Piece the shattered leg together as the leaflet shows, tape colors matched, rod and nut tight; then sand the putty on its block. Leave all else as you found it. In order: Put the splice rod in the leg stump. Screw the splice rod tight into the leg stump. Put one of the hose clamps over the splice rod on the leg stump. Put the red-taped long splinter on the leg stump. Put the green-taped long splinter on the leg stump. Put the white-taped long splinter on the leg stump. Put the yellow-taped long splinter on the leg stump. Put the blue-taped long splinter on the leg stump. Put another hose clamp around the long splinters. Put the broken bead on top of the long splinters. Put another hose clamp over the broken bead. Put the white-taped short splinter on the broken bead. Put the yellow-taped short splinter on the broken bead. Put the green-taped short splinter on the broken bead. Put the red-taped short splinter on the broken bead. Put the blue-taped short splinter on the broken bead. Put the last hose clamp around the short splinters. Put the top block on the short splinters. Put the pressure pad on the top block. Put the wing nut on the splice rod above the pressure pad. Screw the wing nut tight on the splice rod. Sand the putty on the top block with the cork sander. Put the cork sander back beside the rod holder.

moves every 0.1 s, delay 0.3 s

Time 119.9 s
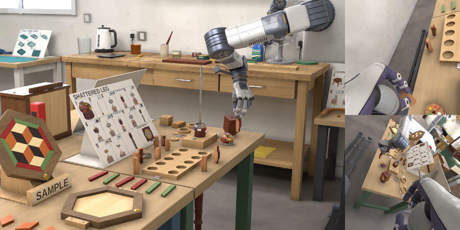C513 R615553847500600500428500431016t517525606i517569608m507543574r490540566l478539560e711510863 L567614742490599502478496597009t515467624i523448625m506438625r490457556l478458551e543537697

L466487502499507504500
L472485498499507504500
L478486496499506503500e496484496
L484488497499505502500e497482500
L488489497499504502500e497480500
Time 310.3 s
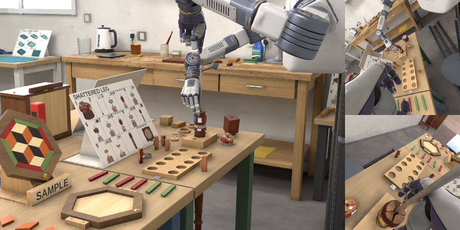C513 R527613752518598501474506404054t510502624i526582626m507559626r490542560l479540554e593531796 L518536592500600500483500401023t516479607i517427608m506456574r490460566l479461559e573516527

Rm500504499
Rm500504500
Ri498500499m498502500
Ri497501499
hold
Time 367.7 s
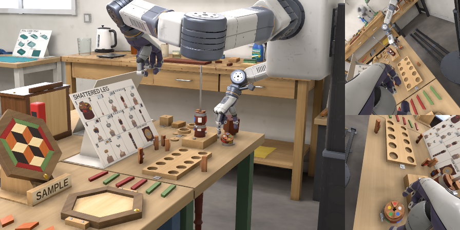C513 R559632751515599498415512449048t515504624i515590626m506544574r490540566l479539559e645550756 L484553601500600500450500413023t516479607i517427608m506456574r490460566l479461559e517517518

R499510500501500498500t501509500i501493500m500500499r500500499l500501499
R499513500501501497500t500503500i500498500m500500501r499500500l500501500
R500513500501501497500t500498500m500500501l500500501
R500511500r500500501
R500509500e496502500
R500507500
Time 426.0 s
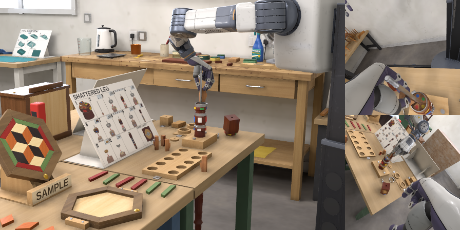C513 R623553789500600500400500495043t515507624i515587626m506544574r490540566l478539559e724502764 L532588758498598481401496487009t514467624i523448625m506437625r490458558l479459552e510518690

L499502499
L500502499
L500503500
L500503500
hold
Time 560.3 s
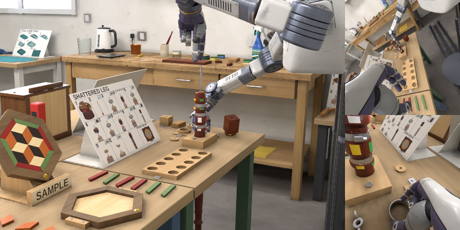C513 R534646788513589457404500471028t515516624i516574625m506544571r490540563l479539556e609561785 L518537591500600500483500401031t513476624i521426625m504433625r490458557l478459551e575512526

R500492500t501515498i502484497m500500497r500501497l500500498e502492505
R500485500
R500477500m500500497r500501498l500501498
R500472498500499500500
R500462495
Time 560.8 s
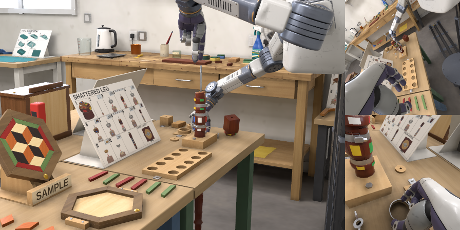C513 R534645788513589456404500471027t515517624i515574626m506544566r490540559l479540553e610560786 L518537591500600500483500401031t513476624i521426625m504433625r490458557l478459551e575511526

R499455492t500516497m500501499r499501499l500501499
R499450491499499500500
R499447490499498500500e512463517
R499447490r500502499
R499448490500499500500
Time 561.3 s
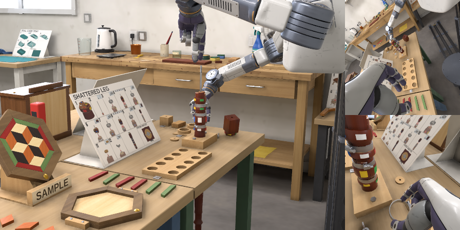C513 R533625786514589457405500470028t515516624i515574626m506544563r490541556l478541551e619546795 L518537591500600500483500401031t513476624i521426625m504433625r490458557l478459551e575511526

R499448490499499500500
R499448490499499500500
R499448490499499500500
R499448490500498500500
R499448491
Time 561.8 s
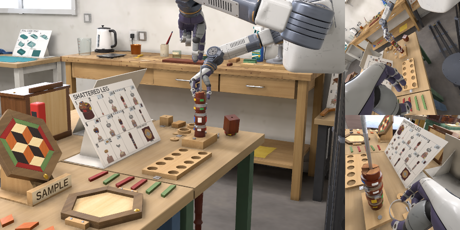C513 R533600781515589457405500468028t515516624i515574626m506545563r490543555l478541550e623530800 L518537591500600500484500401031t513476624i521426625m504433625r490458557l478459551e575511526

R499448491
R498447490499499500500
R499448489
R498452484499498500500
R498459477
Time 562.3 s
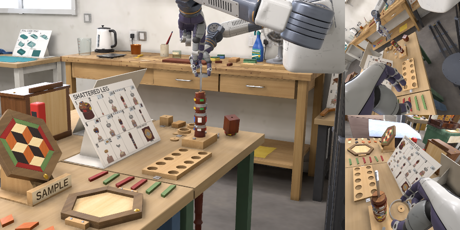C513 R532573776515589458406500466028t515516624i515574626m506545563r490543555l478541550e626512803 L518537591500600500483500401031t513476624i521426625m504433625r490458557l478459551e575511526

R497479468
R496499463500499500500
R496513466
R496519475500499500500
R498525486
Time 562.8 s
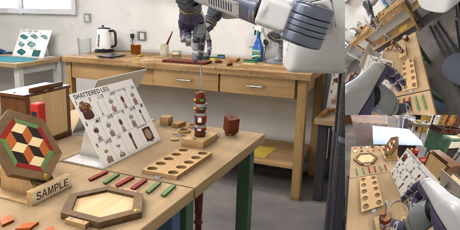C513 R531552766516589458407500464028t515516624i515574626m506545563r490543555l478541550e626506802 L518537591500600500483500401031t513476624i521426625m504433625r490458557l478459551e575511526

R499530495
R500536499
R500541500e498514498
R500541501e498514498
R500536501
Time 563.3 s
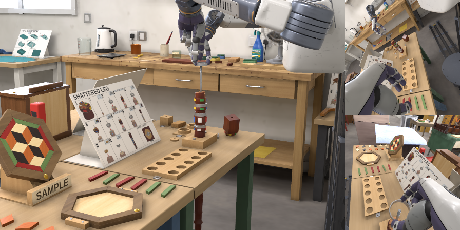C513 R530563755517589458407500463028t515516624i515574626m506545563r490543555l478541550e623519802 L518537591500600500483500401031t513476624i521426625m504433625r490458557l478459551e575511526

R500530500
R500524500500500500500
R500517500
R500511500t502516498
R500505500
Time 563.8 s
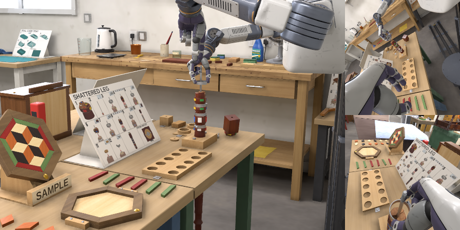C513 R530582755517589458407500462028t515516624i515574626m506545563r490543555l478541550e623527801 L518537591500600500483500401031t513476624i521426625m504433625r490458557l478459551e575511526

R500502500
hold
hold
hold
R500500499502500501500
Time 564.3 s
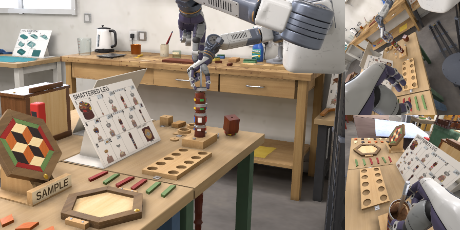C513 R530587755517589458407500462028t516516625i515574626m506545563r490543555l478541550e622531800 L518537591500600500483500401031t513476624i521426625m504433625r490458557l478459551e575511526

R499501498503500501500
R499502498502500501500
R499502499502500501500
R500503499501500501500
R500503500
hold
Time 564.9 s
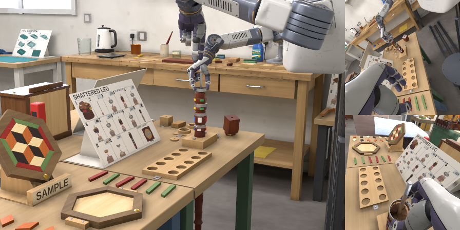C513 R530588754516590460407500462028t516516625i515574626m506545563r490543555l478541550e622531800 L518537591500600500483500401031t513476624i521426625m504433625r490458557l478459551e575511526

R500501501
R500501501
hold
R500501500
R499501499
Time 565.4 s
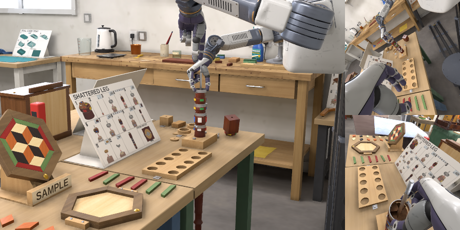C513 R529589754515591461407499463028t516516625i515574626m506545563r490543555l478541550e622531800 L518537591500600500483500401031t513476624i521426625m504433625r490458557l478459551e575511526

hold
R499501500t500516497
R500502501
hold
R500502500
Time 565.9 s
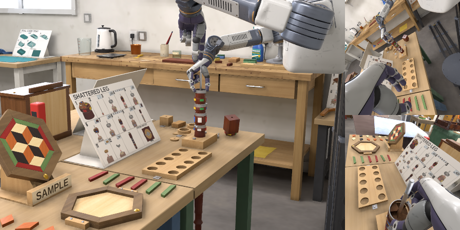C513 R529589754515591461407499462028t516516625i515574626m506545563r490543555l478541550e622531800 L518537591500600500483500401031t513476624i521426625m504433625r490458557l478459551e575511526

R500502500
R501502500
hold
R501501500
hold
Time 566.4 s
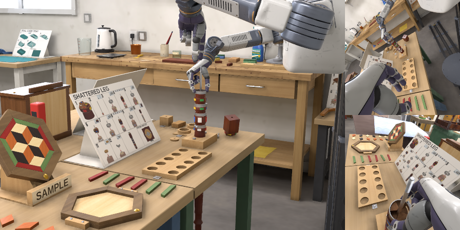C513 R529590754515591461407499462028t515517624i515574626m506545563r490543555l478541550e622532800 L518537591500600500483500401031t513476624i521426625m504433625r490458557l478459551e575511526

R500502500
R500503500
R500504500499500500500
R499504500
R499504500
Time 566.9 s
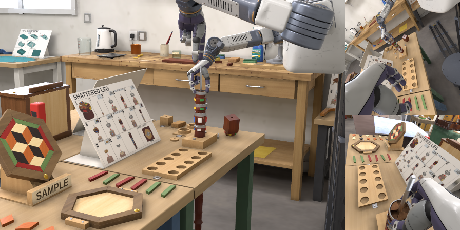C513 R530591754515591461407499462028t515517624i515574626m506545563r490543555l478541550e622532800 L518537591500600500483500401031t513476624i521426625m504433625r490458557l478459551e575511526

R500503500
hold
hold
hold
R500501500
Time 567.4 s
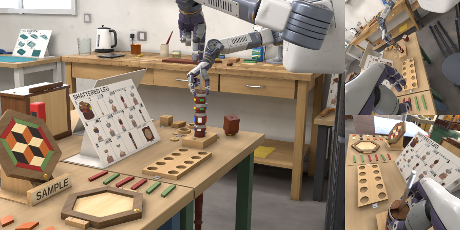C513 R529593754515590460407499462028t515517624i515574626m506545563r490543555l478541550e622534800 L518537591500600500483500401031t513476624i521426625m504433625r490458557l478459551e575511526

R500503500
R500504500
R500503500
hold
hold
Rt500508499i501492499
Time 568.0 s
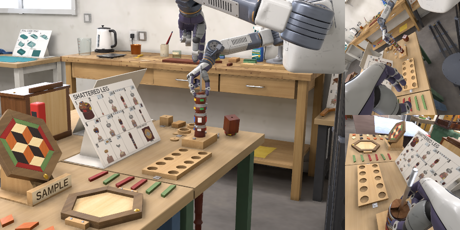C513 R529594754515590460407499462028t515517624i515574626m506545563r490543555l478541550e622534799 L518537591500600500483500401031t513476624i521426625m504433625r490458557l478459551e575511526

Rt500499500i500499500
Rt500498500i500502500
Rt500496500i500504500
Rt500491500i500511500m500499503r500499502l500499501
Rt500491500i500511500m500500506r500496504l500499503
Rt500495500i500507500m500500506r500499505l501498506
Rt500499500m500500506r500499503l501500504
Rt500501500m500499505r500501505l501500502
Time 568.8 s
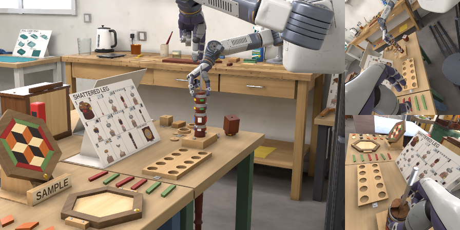C513 R530594754515590460407499462036t515511625i515580626m506544564r490543556l478541551e622534799 L518537591500600500483500401031t513476624i521426625m504433625r490458557l478459551e575511526

Rm500499504l500500502
hold
Rr500500502l500500502
Rl500500502
R500499501r500499501
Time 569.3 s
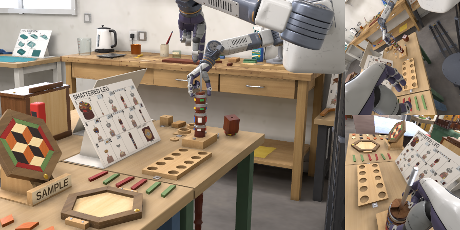C513 R529594754515590460407499462043t515507624i515587626m506543573r490541563l479540556e622534799 L518537591500600500483500401031t513476624i521426625m504433625r490458557l478459551e575511526

R499493501r500499501
R498487503
R496484511l501499501
R494486518
R492489520
R493492519
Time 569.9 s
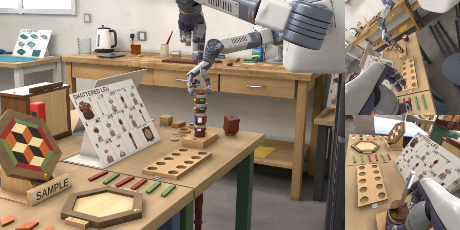C513 R529592755515590460407499463043t515507625i515587626m506543574r490540566l478540559e622533800 L518537591500600500483500401031t513476624i521426625m504433625r490458557l478459551e575511526

R494495514
R497497509
R498498504
hold
hold
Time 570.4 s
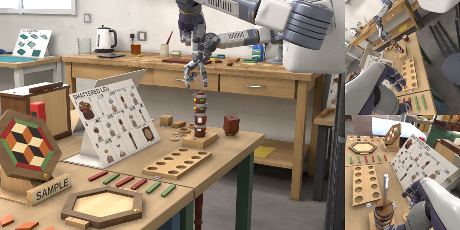C513 R526586764515590460407499462043t515507625i515587626m506543574r490540566l479539560e621533800 L518537592500600500483500401031t513476624i521426625m504433625r490458557l478459551e575511526

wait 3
Rt500498500i501503500m500500505
Rt500492500i503509500m499502521
Rt500486500i506515500m499523542
Rt500484499i506514499m500555544
Rt500489498i505509499m501553527
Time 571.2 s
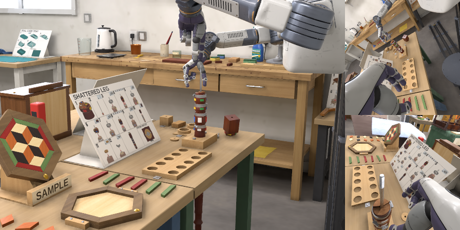C513 R525586765515590460407499462044t515507625i515588626m506543575r490540566l479539560e620533800 L518537591500600500483500401031t513476624i521426625m504433625r490458557l478459551e575511526

Rm501538507
Rm501517499
Ri501501500
Rm500503500
R502500502500499500500t500513501i500488501m500490500
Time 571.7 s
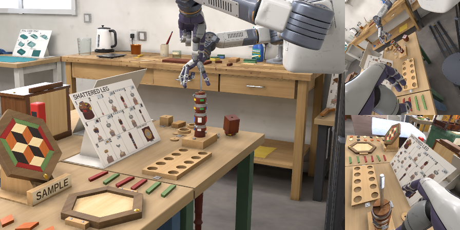C513 R525586765515590460407499462096t515488623i523605624m506601626r490540566l479539560e620533800 L518537591500600500483500401031t513476624i521426625m504433625r490458557l478459551e575511526

R506499506501495500500t500516501i500488501m500487500
R511497511503489500500t500513501i500488500m500488500
R518495518505482499500i500496500
R523494524507476500500t500503500i500499500m500499500
R527494526507472501500t500501500i500498500m500497500
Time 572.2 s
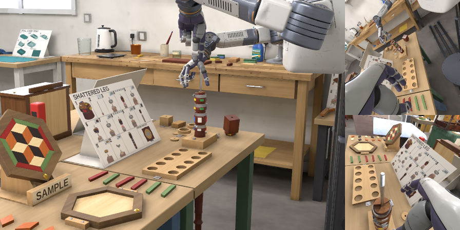C513 R526586766516591461408499460082t515499624i524595626m506597625r490540566l479539560e620533800 L518537591500600500483500401031t513476624i521426625m504433625r490458557l478459551e575511526

R529496525508470501500
R529501522508470502500t500499500m500498500
R529507518508470502500
R529513512507470503500
R528519506507470504500
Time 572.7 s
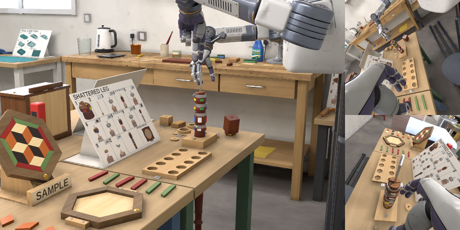C513 R539583778527594482433505426071t515505624i524590625m506590625r490540566l479539560e620530800 L518537591500600500483500401031t513476624i521426625m504433625r490458557l478459551e575511526

R527525502507470505500
R526529498506471506500
R525533494505471506500
R525535493504471506500
R524534493503472507500
